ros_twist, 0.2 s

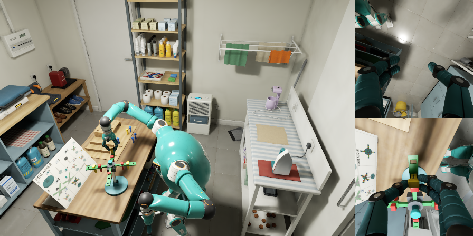R 445 -156 1095, 0 3 -100, -99 16 0, 18, tips 0 -19 145, 12 16 146, -12 17 147. L 295 465 1042, 1 1 -100, 16 99 1, 59, tips 0 39 145, 12 -37 146, -12 -37 146. Base. Camera 322 1119 2201, -23 -78 -58, -96 29 -2

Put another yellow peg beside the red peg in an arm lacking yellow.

right_twist: {linear: {x: -0.004, y: 0.002, z: -0.068}, angular: {x: 0.00, y: 0.00, z: 0.00}}
right_gripper: {position: 0.003}
right_thumb: {thumb_x: 0.000, thumb_y: 0.000, thumb_z: 0.000}
right_index: {index_x: 0.000, index_y: 0.000, index_z: 0.000}
right_middle: {middle_x: 0.000, middle_y: 0.000, middle_z: 0.000}
left_twist: {linear: {x: 0.000, y: 0.000, z: 0.000}, angular: {x: 0.00, y: 0.00, z: 0.00}}
left_gripper: {position: 0.060}
left_thumb: {thumb_x: 0.000, thumb_y: 0.000, thumb_z: 0.000}
left_index: {index_x: 0.000, index_y: 0.000, index_z: 0.000}
left_middle: {middle_x: 0.000, middle_y: 0.000, middle_z: 0.000}
cmd_vel: {linear: {x: 0.000, y: 0.000}, angular: {z: 0.00}}
